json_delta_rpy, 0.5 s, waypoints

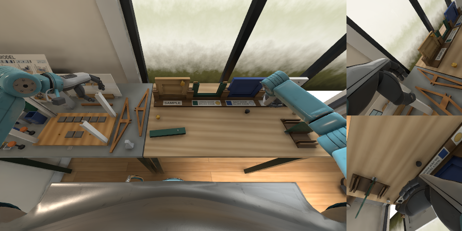R 502 -573 168, -7 -96 -27, 40 22 -89, 22, tips 15 28 124, 24 65 125, 7 65 125. L 482 340 262, 19 -8 -98, -90 37 -21, 48, tips 15 -15 124, 24 -79 125, 6 -78 125. Base. Head 0 56. Camera 114 0 632, 56 0 -83, 0 -100 0

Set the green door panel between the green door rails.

{"right": {"position": {"x": -59.3, "y": -115.9, "z": -0.5}, "rotation": {"roll": 29.3, "pitch": -17.7, "yaw": -27.5}, "thumb": {"thumb_x": 0.0, "thumb_y": -0.1, "thumb_z": 0.6}, "index": {"index_x": 0.1, "index_y": 0.2, "index_z": 0.0}, "middle": {"middle_x": -0.1, "middle_y": -0.4, "middle_z": 0.5}}, "left": {"position": {"x": 0.0, "y": 0.3, "z": -0.1}, "rotation": {"roll": 0.1, "pitch": 0.0, "yaw": 0.0}, "thumb": {"thumb_x": 0.1, "thumb_y": -0.2, "thumb_z": -0.2}, "index": {"index_x": -0.2, "index_y": -0.9, "index_z": 0.0}, "middle": {"middle_x": 0.0, "middle_y": 0.1, "middle_z": 0.0}}}
